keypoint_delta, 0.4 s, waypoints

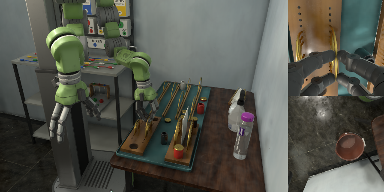R -210 424 643, 0 100 1, 61 0 79, 126, tips 18 -74 147, 18 74 147, -18 74 147, -18 -74 147. L 17 587 952, 14 99 -8, 93 -15 -32, 0, tips 19 8 147, 18 -8 147, -18 -8 147, -18 8 148. Base. Camera 698, 0 45 89, 100 1 0

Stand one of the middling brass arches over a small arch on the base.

R500500500i500500500m500500500 L500505498495500502504498499t501497499i500505498m500505498r500496499 B500500500
